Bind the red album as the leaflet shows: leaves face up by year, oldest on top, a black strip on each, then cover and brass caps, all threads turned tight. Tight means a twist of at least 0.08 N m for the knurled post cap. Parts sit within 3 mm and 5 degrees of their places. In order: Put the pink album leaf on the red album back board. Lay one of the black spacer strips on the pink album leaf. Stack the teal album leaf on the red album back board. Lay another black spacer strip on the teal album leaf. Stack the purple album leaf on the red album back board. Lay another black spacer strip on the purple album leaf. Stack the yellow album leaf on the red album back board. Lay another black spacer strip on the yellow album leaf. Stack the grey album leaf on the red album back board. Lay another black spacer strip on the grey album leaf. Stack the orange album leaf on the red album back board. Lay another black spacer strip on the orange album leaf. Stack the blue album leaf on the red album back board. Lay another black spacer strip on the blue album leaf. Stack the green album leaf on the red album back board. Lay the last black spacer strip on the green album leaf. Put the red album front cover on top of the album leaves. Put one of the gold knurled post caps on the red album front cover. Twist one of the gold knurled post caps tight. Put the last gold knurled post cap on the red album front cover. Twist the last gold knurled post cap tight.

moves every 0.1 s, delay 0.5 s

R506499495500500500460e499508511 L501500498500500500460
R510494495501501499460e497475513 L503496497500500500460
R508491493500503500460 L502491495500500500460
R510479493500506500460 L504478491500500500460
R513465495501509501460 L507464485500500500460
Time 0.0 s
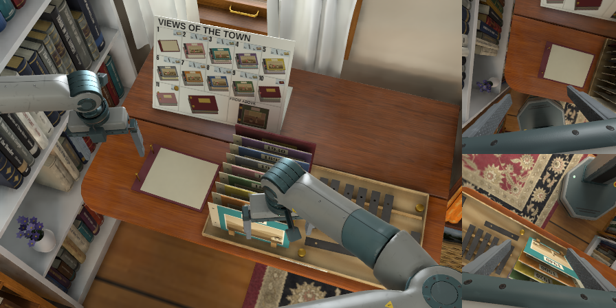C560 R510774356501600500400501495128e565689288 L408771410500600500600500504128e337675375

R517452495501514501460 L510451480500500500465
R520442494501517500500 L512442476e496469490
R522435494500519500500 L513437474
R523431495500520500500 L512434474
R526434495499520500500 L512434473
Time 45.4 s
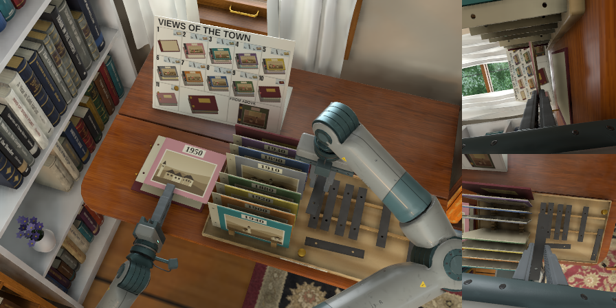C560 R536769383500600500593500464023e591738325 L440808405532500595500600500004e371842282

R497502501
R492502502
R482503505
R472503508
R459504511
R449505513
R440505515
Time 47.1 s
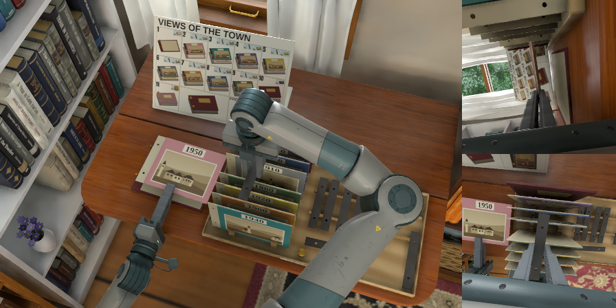C560 R494772396501600500593499464023e568733356 L440808405532500595500600500004e371842282

R440532515
R442536515
R442539515
R445539514501499501500
R449537513
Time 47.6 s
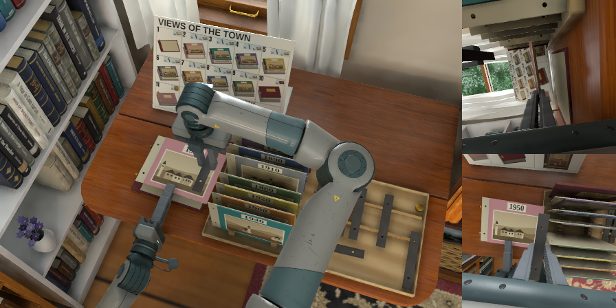C560 R462777405501600500593499464023e541729374 L440808405532500595500600500004e371842282

R456532511
R465526509
R475520506
R485513505
R493507502
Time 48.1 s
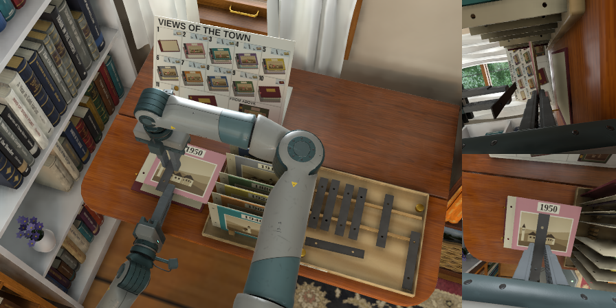C560 R437792412501600499594499465023e519735383 L440808405532500595500600500004e371842282

hold
R500502500
hold
hold
hold
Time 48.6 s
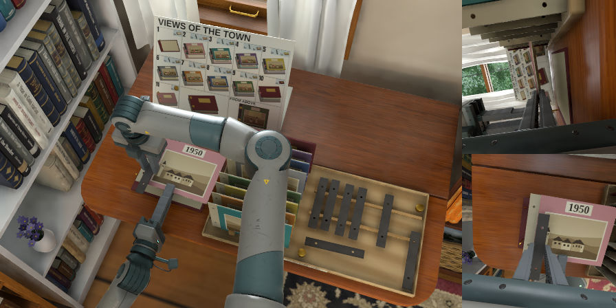C560 R425801415500600500594500465023e508739385 L440808405532500595500600500004e371842282

L499500500
L495500501
L490501502
L486501503501499500500
L487502502
L490502502
L495504501
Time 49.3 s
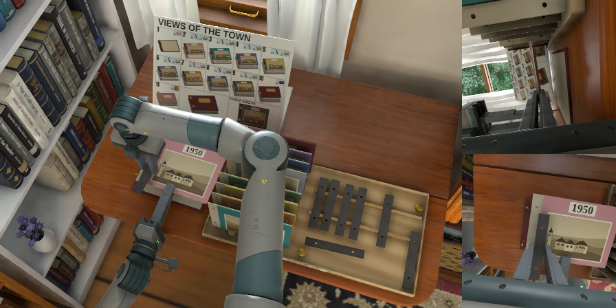C560 R424801416500600500594500465023e508739385 L440808405532500595500600500004e370841282

L498505500
L500506500
L501507499
L501507499
L502506499
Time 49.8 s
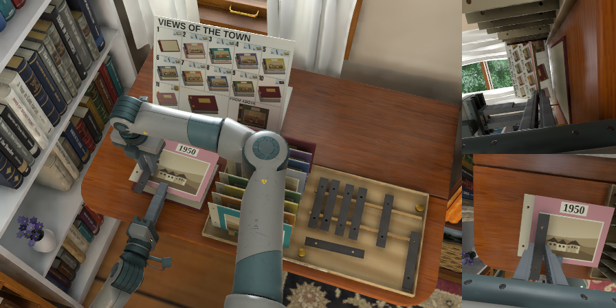C560 R424801416500600500594500465023e508739385 L435809406532500595500600500004e367841281

L501504500
hold
L501501500
hold
hold
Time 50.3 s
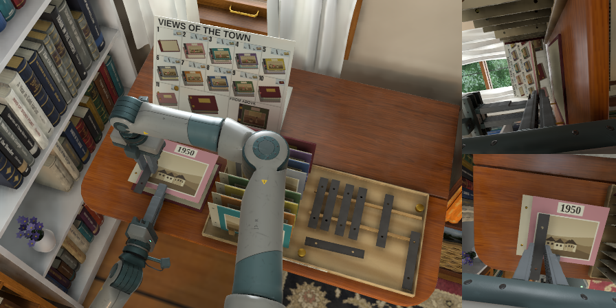C560 R424801416500600500594500465023e508739385 L434811406532500595500600500004e367842280

L501502500500500501500
L501505500
L501509500498500501500
L501513499497500501500
L501514499496500501500
L502515499496500501500
L502512500497500501500
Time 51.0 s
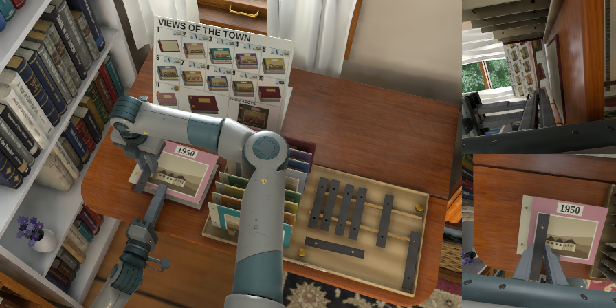C560 R424801416500600500594500465023e508739385 L434812406532500595500600500004e367842280

L501509500498500501510
L501505500499500501508
hold
hold
hold
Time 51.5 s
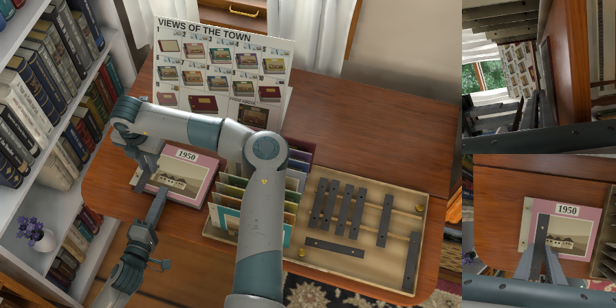C560 R424801416500600500594500465023e508739385 L434816406532504595499600496004e366842280

L502501498
L503501495
L505501491
L507501487
L509501484
L510501482
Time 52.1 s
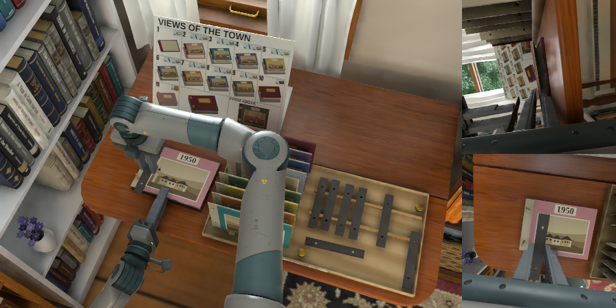C560 R424801416500600500594500465023e508739385 L434818406532507595497600494013e365841280

L511500481
L510501483
L508500487
L506501491
hold
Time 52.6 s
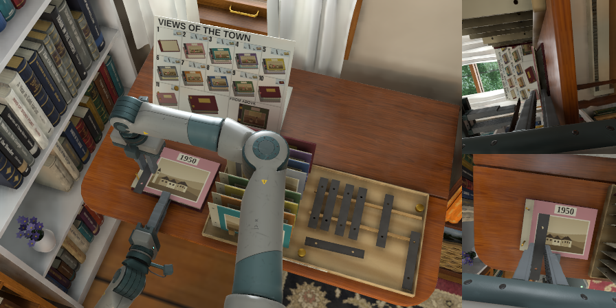C560 R424801416500600500594500465023e508739385 L436819403532507595497600494013e367843277

hold
L501501499
hold
hold
hold
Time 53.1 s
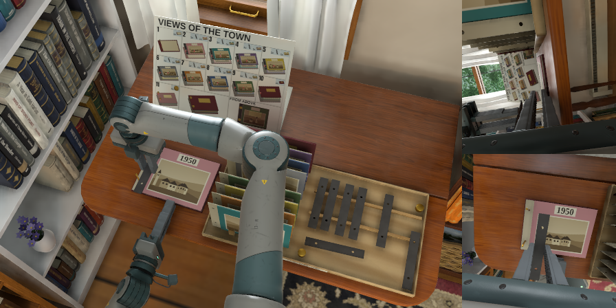C560 R424801416500600500594500465023e508739385 L439818396532507595497600494012e369845272

R500502501
R498503504
R495506509
R492509515
R490511519
R488513522
R489513521
R490513518
